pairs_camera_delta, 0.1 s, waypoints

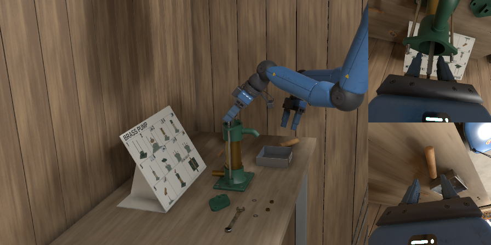R 472 16 2078, -26 96 5, 55 19 -81, 51. L 166 -21 1704, -56 72 41, -31 28 -91, 39. Base. Camera 1497, -6 -96 -27

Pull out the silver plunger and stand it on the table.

R: position x=+0 y=+1 z=-1 rotation rx=+0.2 ry=+0.5 rz=-0.2 | L: position x=+0 y=-1 z=+0 grip=-39 | base forward=+0 left=+0 turn_left=+0.0
